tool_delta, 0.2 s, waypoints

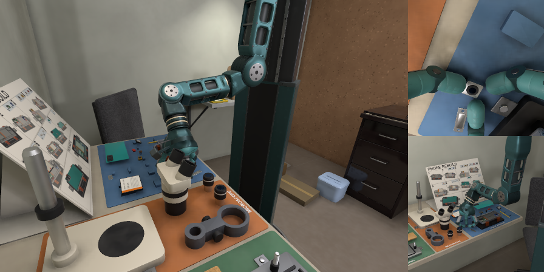R -62 358 528, 0 100 0, -44 1 90, 23, tips 0 -20 137, 17 10 136, -17 10 136. Base. Camera 1160, 1 38 92, 100 -2 0

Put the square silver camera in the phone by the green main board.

R500500500500500500494t500506499i496498500m504498500
